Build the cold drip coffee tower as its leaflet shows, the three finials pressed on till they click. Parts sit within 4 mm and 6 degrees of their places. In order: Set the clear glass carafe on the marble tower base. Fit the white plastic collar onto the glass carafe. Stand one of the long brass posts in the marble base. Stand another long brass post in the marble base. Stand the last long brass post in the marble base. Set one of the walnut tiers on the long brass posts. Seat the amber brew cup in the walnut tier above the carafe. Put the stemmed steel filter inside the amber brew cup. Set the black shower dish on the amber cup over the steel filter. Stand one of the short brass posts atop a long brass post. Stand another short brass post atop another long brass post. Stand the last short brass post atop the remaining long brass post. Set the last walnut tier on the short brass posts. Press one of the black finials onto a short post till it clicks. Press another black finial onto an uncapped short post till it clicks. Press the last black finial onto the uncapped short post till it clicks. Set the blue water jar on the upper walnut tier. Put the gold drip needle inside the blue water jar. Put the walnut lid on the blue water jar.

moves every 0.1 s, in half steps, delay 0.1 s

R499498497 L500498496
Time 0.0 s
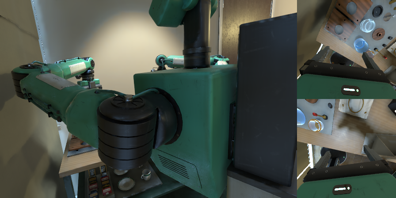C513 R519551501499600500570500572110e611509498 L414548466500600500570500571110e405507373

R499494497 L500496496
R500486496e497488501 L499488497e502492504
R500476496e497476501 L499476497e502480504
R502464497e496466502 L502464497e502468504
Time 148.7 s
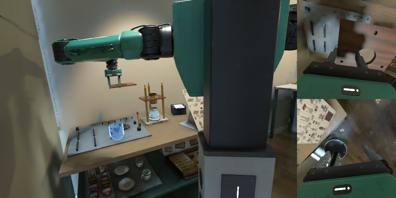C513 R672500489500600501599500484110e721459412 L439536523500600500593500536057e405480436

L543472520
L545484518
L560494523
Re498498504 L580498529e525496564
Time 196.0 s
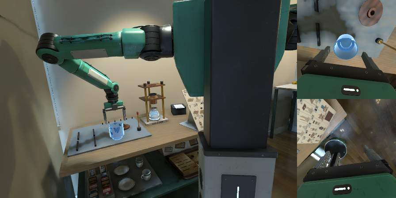C513 R672500489500600501599500484110e721459412 L441586480501600499593499537106e402478414

L500550497
L500540497
L500526497
L501512499
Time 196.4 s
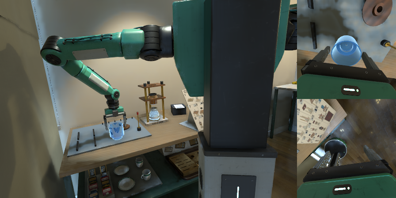C513 R672500489500600501599500483110e721459412 L441596480500600500593500537106e402480421

hold
hold
L500498497500500500460
L500498497500500500460
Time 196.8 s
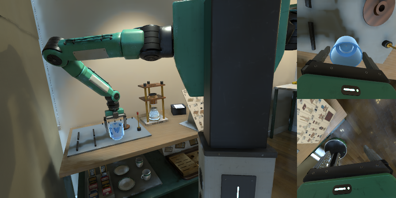C513 R672500489500600501599500484110e721459412 L441598480500600500593500537106e402480422

L500498497500500500460
L501498499500500500490
L501498499500500500490
L501496499500500500490
L500490500
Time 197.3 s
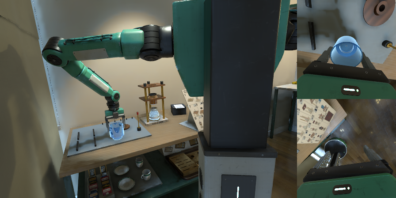C513 R672500489500600501599500483110e721459412 L441598480500600500593500537090e402480422

L500476500
L503458503
L509434513e497496470
L518418527e498502474
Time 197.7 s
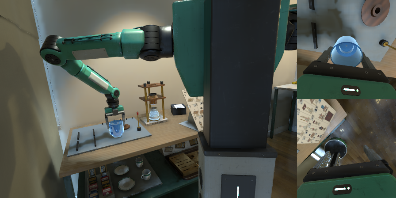C513 R672500489500600501599500484110e721459412 L441592480500600499593500537090e402479419

L523412542
L527410549
L531410553
L531408553
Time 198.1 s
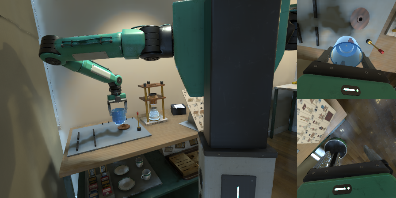C513 R672500489500600501599500483110e721459412 L446573490500600500593500537090e402479417

L532408552
L534408551
L534410548
L535408546
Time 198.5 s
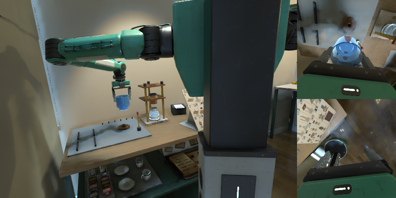C513 R672500489500600501599500484110e721459412 L453554501500600500593500537090e402480423

L537408548
L538408547
L540408545
L540408545501500499500
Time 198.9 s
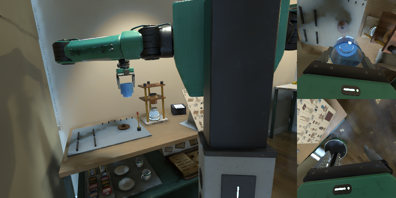C513 R672500489500600501599500484110e721459412 L460534511500600499593500537090e404480435

Re500502503 L538410544e521482566
L537414539
L531426534
L529444528
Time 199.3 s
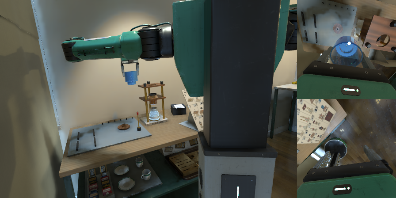C513 R672500489500600501599500484110e721460412 L468516521500600500593500537090e408477448

L529464528
L536482529
L550494538500502500500
L564498547
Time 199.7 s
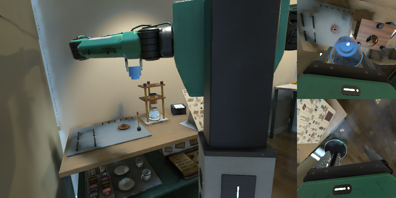C513 R672500489500600501599500483110e721460412 L475510527500600500593500537090e413475458

L572502550
L573502549e550488571
L567508542e550486562
L560514534e542496551
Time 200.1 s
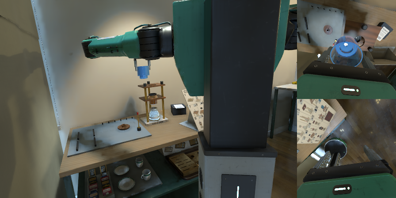C513 R672500489500600501599500484110e721459412 L490511538500600499593500536090e422473473

L553520527e540504545
L546520523
L533518515
L522510509
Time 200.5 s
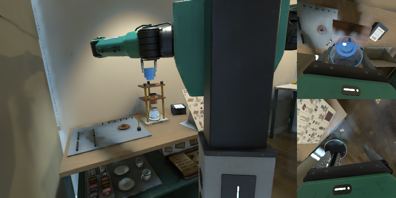C513 R672500489500600501599500484110e721460412 L501515544500600499593500536090e431472483

L508504503
L501498499
hold
hold
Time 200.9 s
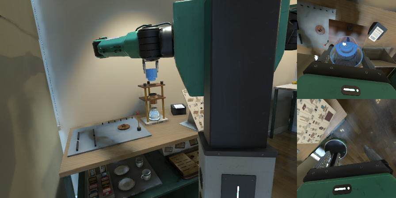C513 R672500489500600501599500484110e721460412 L503516546501600500593500536090e433473485

hold
hold
L500512497
L500524494
L500530494500500503500
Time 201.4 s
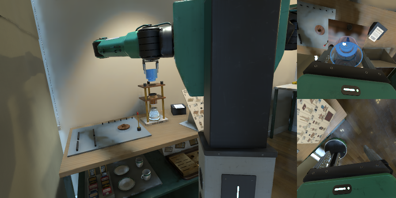C513 R672500489500600501599500483110e721460412 L504518545500600500593500536090e433473485

L500530494
L502526496
L500520497
L499524499
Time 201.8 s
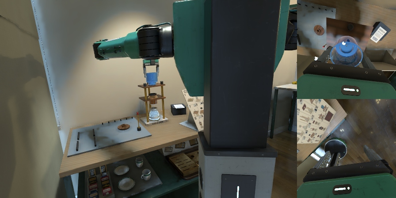C513 R672500489500600501599500483110e721460412 L504525545499600500593501536090e433476485

L497528497
L500522497
L500512497
L500504497
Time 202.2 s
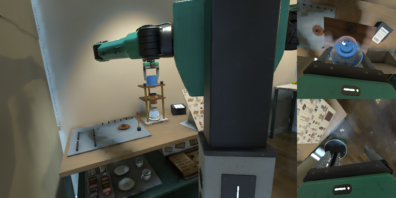C513 R672500489500600501599500484110e721460412 L504530545499600499593501536090e432478485

hold
hold
hold
L499502499500500500513
hold
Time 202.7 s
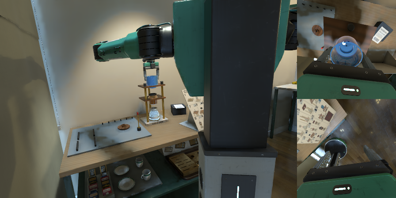C513 R672500489500600501599500483110e721460412 L504530545500600500593500536090e432478485

hold
hold
L500486497
L500466497
